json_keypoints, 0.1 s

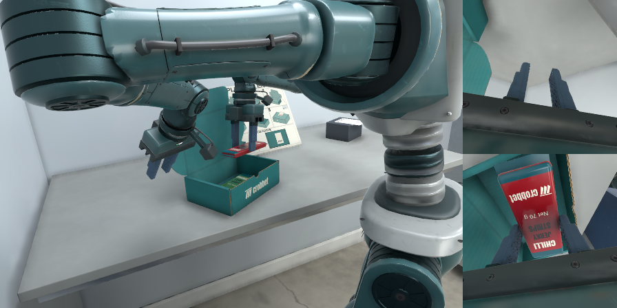R 420 -90 141, -2 17 -98, -98 18 6, 55. L 448 215 174, 58 -7 -81, 11 99 -1, 30. Base. Camera -53 646 421, 54 -77 -33, -83 -56 -7
{"right": {"points": [422.9, -111.1, 259.1, 457.0, -97.4, 138.8, 382.9, -83.5, 143.1]}, "left": {"points": [378.3, 223.4, 271.8, 450.6, 239.8, 174.2, 445.2, 189.8, 174.8]}, "base": [0.0, 0.0, 0.000]}

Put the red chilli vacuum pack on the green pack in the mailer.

{"right": {"points": [432.6, -77.6, 238.8, 468.5, -63.7, 119.7, 397.9, -57.3, 120.3]}, "left": {"points": [378.0, 223.3, 271.9, 450.3, 239.7, 174.2, 445.0, 189.7, 174.9]}}
